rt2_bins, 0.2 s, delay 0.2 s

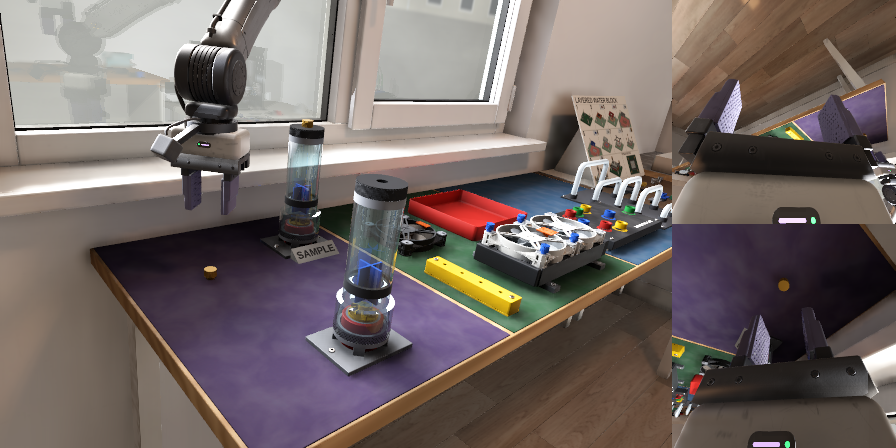R 109 -398 125, 0 0 -100, -2 -100 0, 41. L 522 164 284, 0 0 -100, 0 -100 0, 94. Base. Camera 752 -178 360, -93 -6 -36, -10 99 10

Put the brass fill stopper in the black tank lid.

0 128 128 116 128 128 128 143 128 128 128 128 128 128 0 128 128 128
